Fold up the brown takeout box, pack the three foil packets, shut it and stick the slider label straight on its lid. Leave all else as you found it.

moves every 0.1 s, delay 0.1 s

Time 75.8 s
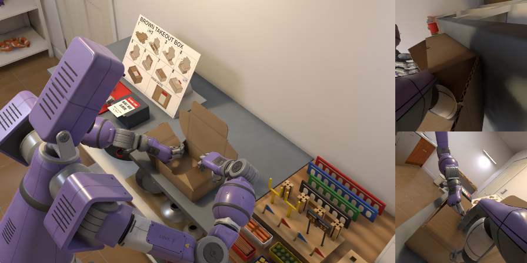C544 R515792499486592536435464567041t515518625i521574625m504576625r487576622e509763402 L488806542569537562437490577000t515458624i519445625m504447625r488449621e369775548

R497517506507499509500i500502501 Li502522489
R497514505504499505500 Lm500513493
R498512504501500502500i500503501 Li501521490m499514492
R498510504497501497500 Lt502469484i499518492
R497509504492502492500t501501500 Li498517492m501511493
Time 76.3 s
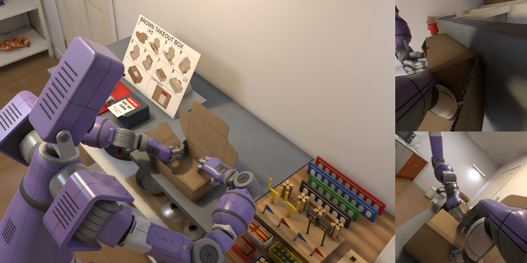C544 R513798501475587543438452562043t514517625i521575626m504575625r487576622e507768404 L488806542570537562437490577000t516458624i522445625m504447625r488449621e369775548

R497507504489502488500 Li497515493m500513493r500502500
R497508504488502486500t501503499
R498508502488503485500i500499499 Lm498515491
R499509500490503484500 Lm497517489r501503499
R500511498493503483500t501503500 Li497516493m498516490
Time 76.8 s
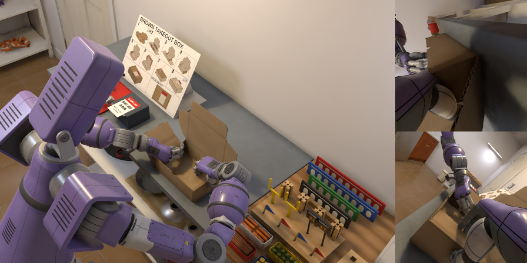C544 R512802501499597525433481572043t515518624i521577626m504575625r487576622e510763405 L488806542570537561437490577000t517458624i523445626m506447625r487449622e369775548

R501512497496503482500i500499500r500498500 Lm500511493
R503512494502503482500t501505500i500497500m500499500r500495500e500496484 Li497517492m502509495
R505513492506502482500t500499500i500499500m500500501r501500500 Lm502508496
R506513491510501485500i500498500m500501500r500502500
R506512491512500486500m500501500 Lm501511494
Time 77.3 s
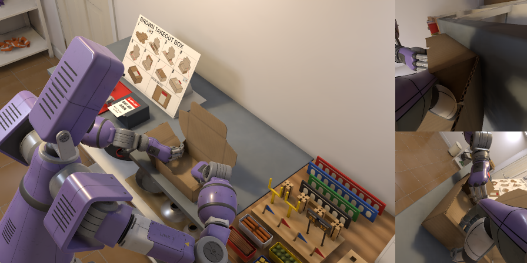C544 R514807499528593524434501575038t516522624i521576625m504575625r487573622e510761399 L488806542570537561437490577000t517458624i524445626m504447625r488449622e369775548

R506510492511500488500
R506507494509500491500i500497501
R505506496505500495500m500499500
Ri501493500
Ri501491499m500496499
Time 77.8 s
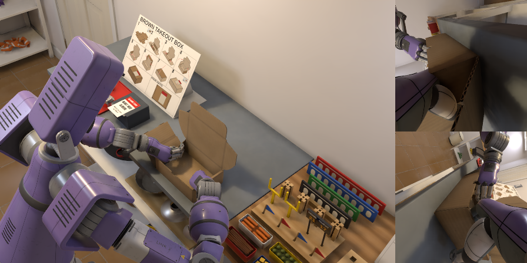C544 R515809496544581539434499575045t515519624i521580626m504578626r487576622e506763388 L488806542570537562437490577000t517458624i524445626m504447625r488449622e369775548

R505504498499500500500i501490499
Ri500490499
Ri500490499m501496500
R505504499t500501501i500496500m501499500r500497500
R505504501494501502500t500504501i500498500r500495500 Lt500470485
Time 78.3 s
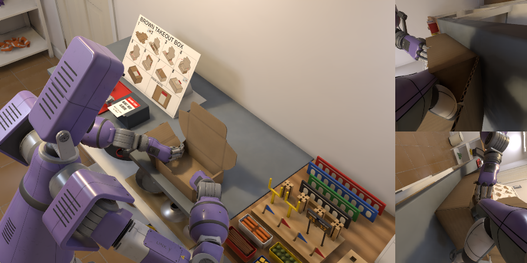C544 R515810496544581540434499575044t515519624i521579626m504576626r487576622e506763388 L488806542570537562437490577000t517458624i524445626m504447625r488449622e369775548

R505504503490502504500i500499500m500500499r500495500
R504503505489503505500t500505500i500499500r500495500
R504502505488503505500t500505499r500501500
R504502505488503505500t500505500m500501501r500501500
R503502505489503505500t500504500
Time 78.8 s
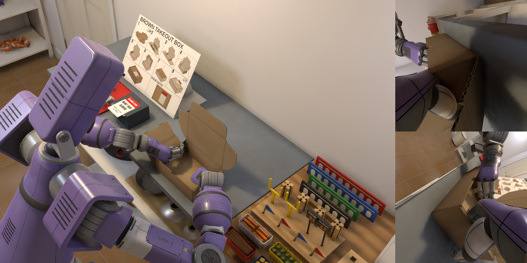C544 R516810498538590523436507577038t515526624i521580626m504577625r487573622e509763397 L488806542570537562437490577000t517458624i524445626m504447625r488449622e369775548

R502501504493502504500t500503500
Rt500504500
R502501500502500497500t500504500
R501502499505500494500
R501502499506500493500t499503500 Li496518492
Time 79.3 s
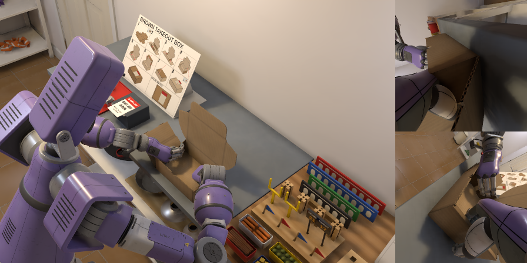C544 R516811498538591519438510577033t516531625i521580626m504578626r487573622e509763400 L488806542570537561437490577000t517458624i524445626m504447625r488449622e369775548

R501502499506500495500t499504500
R502501499505499501500
R503501499503497507500t500504500i500500499 Lt500470485i497520491r500504498
R504500499501496510500t500504500
R504500500501496511500t500504500
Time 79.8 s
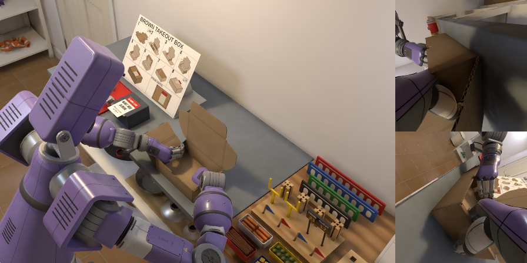C544 R516811498536589527436503576029t515536625i521581625m504579626r487574622e508763396 L488806542570537561437490577000t516458624i523445626m504447625r487449622e369775548

R503500500502496511500t500504499
R503500500502496511500t500504499
Rt500504500
Rt500502500r500499500
R501500501500500501500t500498500m500499499
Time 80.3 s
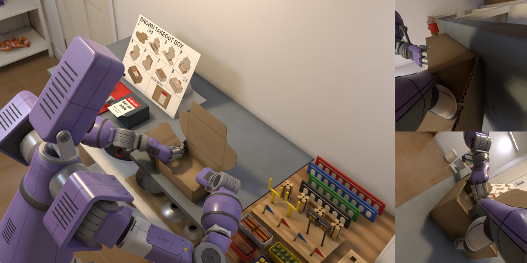C544 R517811498520593531432491572024t515541624i521581625m504579626r487575622e508763397 L488806542570537561437490577000t516458624i524445626m504448625r487450622e369775548

Rt501509496i500492500m500495499r501497499
Rt503522490i500485499m500491498r501495499
R501501500500501499500t504530484i500481497m500489497r501494499
R499501501499503493500t504528485r500495499
R497502501497505487500i499482496m500490497r500495499
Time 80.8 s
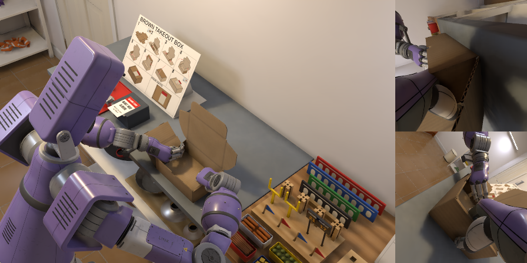C544 R517811498521593531432491573018t516544623i521578625m504576625r488573622e508763397 L488806542570537561437490577000t516458624i524445626m504448625r487450622e369775548

R497502502497506484500i499483497r500495499
R497502502498505485500t504528485m500492498e502497500 Lt499470485
R499502501499502494500i500486498m500493499r500498500
R502502501500499505500t504529484r500501500
R503501501500497510500
